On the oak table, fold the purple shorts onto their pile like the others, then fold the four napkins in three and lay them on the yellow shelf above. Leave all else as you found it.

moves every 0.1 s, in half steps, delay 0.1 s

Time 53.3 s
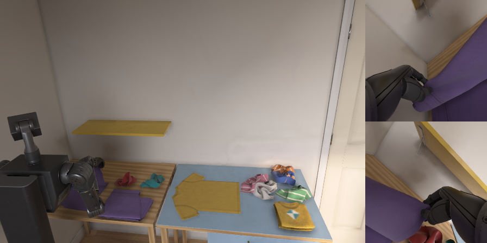C521 R346733651506593536516463592000t514540601i521550606m507548606r489540603l477541592e366745559 L246755666501594534498534406000t518460602i518448607m501456605r489461602l477460591e235743558

R497502486502500500500 L500500496502500500500
R494506475504500500500 L501502494504500500500
R490514461506500499500 L501506492506502501500
R487518448506500499500 L499508490508502499500
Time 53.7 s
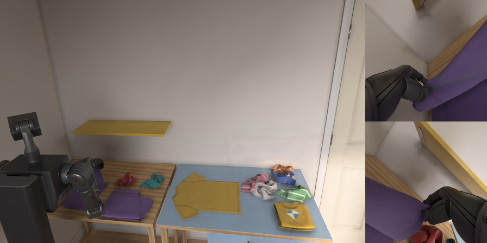C521 R345733649506592538516462591000t514540601i521550606m507548606r489540603l477541592e366746557 L246756666501594535497535406000t518460602i518448607m501456605r489461602l477460591e235744558

R486524442508500499500 L499510488508502499500
R486528442508500499500 L497510488508502499500
R485530444508500499500 L497510488508502501500
R485532446508498499500 L497512490508502501500
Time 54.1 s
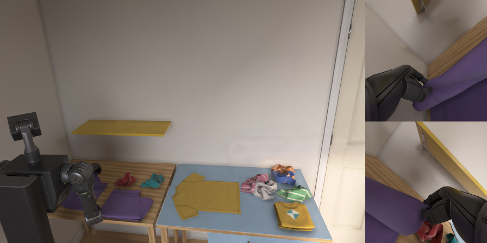C521 R343738639507590542516457589000t514540601i521550606m507548606r489540603l477541592e366748546 L246757664502592539496539408000t518460602i518448607m501456605r489461602l477460591e235744554

R487534450508498499500 L499512490510502501500
R489536451508500499500 L499512488510502499500
R489538453508500499500e516500437 L499512488508502499500
R490540455508500499500e531496447 L497512488508502499500
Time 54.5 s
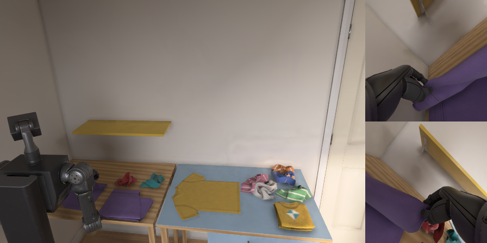C521 R340744631508588546515453587000t514540601i521550606m507548606r489540603l477541592e368749533 L245760663503590544495544410000t518460602i518448607m501456605r489461602l477460591e235744550

R490542459508500499500e544494460 L499512490508502499500
R492544459508500499500e550492467 L499510490508502501500
R494548461508500499500e538492464 L499512488508502501500
R496550463508500499500e524492458 L497510488510502499500
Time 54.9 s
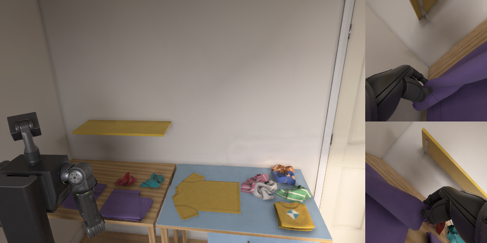C521 R339750625509586551515449585000t514540601i521550607m507548606r489540603l477541592e375749525 L245762661503588548494548412000t518460602i518448607m501456605r489461602l477460591e234744546

R493552465508500499500e514492457 L497512488510502499500
R493552467508500499500 L497510490510502499500
R495548471506500499500 L499510490
R498538480 L499506492504500500500
